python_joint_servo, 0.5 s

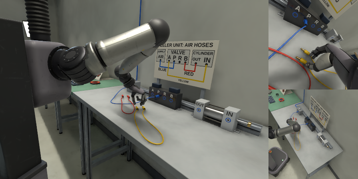R joints 136 50 27 134 66 79 -35, 407 -234 43, 7 4 -100, 42 -91 -1, 22, tips 12 22 105, 19 56 106, 5 57 105, -8 34 56. Torso joints 754. Base. Camera -286 -524 319, 88 40 -26, 43 -90 5
arm.servo_j([2.378, 0.870, 0.477, 2.335, 1.157, 1.387, -0.612])
arm.gripper.move(0.022)
arm.move_thumb(0.012, 0.022, 0.105)
arm.move_index(0.019, 0.056, 0.106)
arm.move_middle(0.005, 0.057, 0.105)
arm.move_ring(-0.008, 0.034, 0.056)
torso.move(0.754)
base.move(0.000, 0.000, 0.000)

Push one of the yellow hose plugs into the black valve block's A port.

arm.servo_j([2.347, 0.847, 0.482, 2.337, 1.143, 1.387, -0.577])
arm.gripper.move(0.028)
arm.move_thumb(0.012, 0.019, 0.105)
arm.move_index(0.020, 0.060, 0.106)
arm.move_middle(0.005, 0.060, 0.105)
